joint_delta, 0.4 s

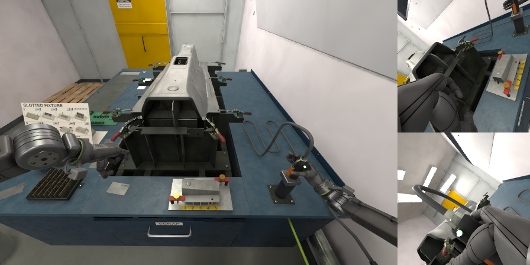R joints 28 65 -65 67 37 62 124, 515 -371 996, 25 95 18, 95 -28 12, 76, tips 13 -5 105, 18 84 106, 3 83 105, -10 85 102, -24 84 88. L joints 121 83 -120 133 79 -54 24, 422 251 1088, -1 0 -100, -87 50 1, 18, tips 14 -18 91, 14 -61 91, 5 -36 62, -8 -34 55, -18 -33 50. Torso joints 795. Base. Head 0 40. Camera 138 0 1475, 76 0 -65, 0 -100 0

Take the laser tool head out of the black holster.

R505499498504493496504501t500500500i500500500m500500500r500500500 L500500500500500500500501t500500499i500500500m500500500l500500499 B500500500 E501500
